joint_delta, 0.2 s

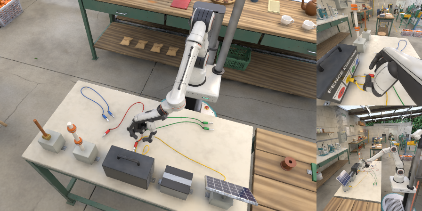R joints 6 14 113 -76 47 137, 676 -190 949, 54 -3 -84, -11 -99 -4, 13, tips 24 43 154, 25 90 156, 9 63 99, -14 58 88, -31 56 80. Torso joints 459. Base. Camera 1211 27 1985, -60 -14 -79, -26 96 3

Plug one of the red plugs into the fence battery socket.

R529477551495464455499t500500500i500500500m500499505r500500503l501500502 B500500500
